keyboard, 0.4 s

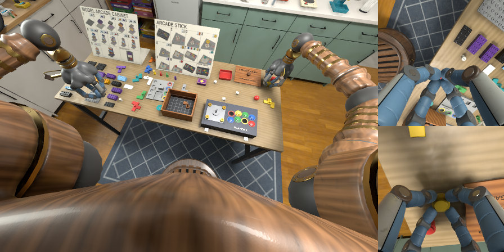R 573 687 642, 1 100 0, -37 0 93, 28, tips 0 -24 178, 24 0 178, 0 24 178, -24 0 178. L -460 533 420, 0 100 0, -89 0 45, 5, tips 0 12 178, 13 0 177, 0 -12 178, -11 0 178. Base. Camera 1521, 1 91 41, 100 -1 0

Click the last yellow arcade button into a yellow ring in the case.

R> a35 r18 s45 x15 L> x5
